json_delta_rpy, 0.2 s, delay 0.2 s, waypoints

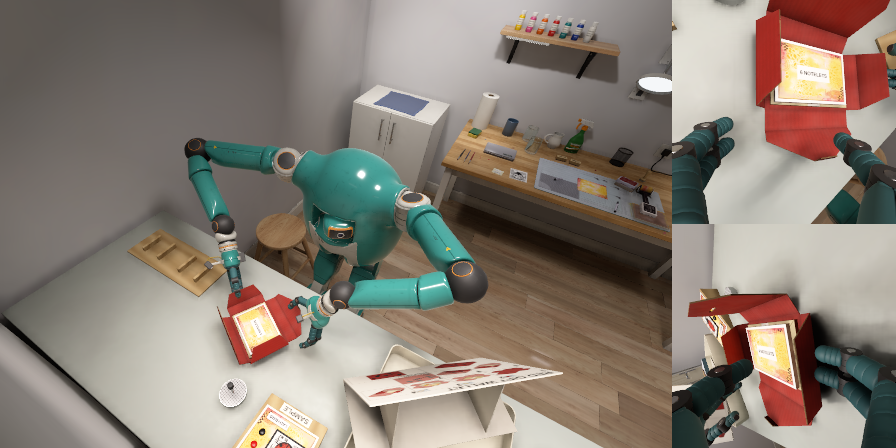R 453 -168 63, 47 59 -66, -41 -51 -75, 59, tips 0 -39 138, 12 37 138, -12 38 138. L 443 67 78, 16 -49 -85, -50 -79 36, 103, tips 0 61 146, 12 -60 147, -12 -60 147. Base. Camera 857 366 981, -66 -32 -68, -50 86 7

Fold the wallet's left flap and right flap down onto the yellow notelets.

{"right": {"position": {"x": 0.1, "y": 0.2, "z": -0.5}, "rotation": {"roll": -0.1, "pitch": 0.0, "yaw": 0.0}, "thumb": {"thumb_x": 0.0, "thumb_y": 0.4, "thumb_z": -0.6}, "index": {"index_x": 0.0, "index_y": 0.3, "index_z": 0.2}, "middle": {"middle_x": 0.0, "middle_y": 0.5, "middle_z": 0.2}}, "left": {"position": {"x": 75.0, "y": -15.8, "z": 4.4}, "rotation": {"roll": -8.3, "pitch": 12.8, "yaw": -1.1}, "grip": 0.83, "thumb": {"thumb_x": 0.0, "thumb_y": 0.8, "thumb_z": 0.5}, "index": {"index_x": 0.0, "index_y": 0.0, "index_z": 0.1}, "middle": {"middle_x": 0.0, "middle_y": 0.1, "middle_z": -0.6}}, "base": {"forward": -0.3, "left": 0.0, "turn_left": 0.0}}
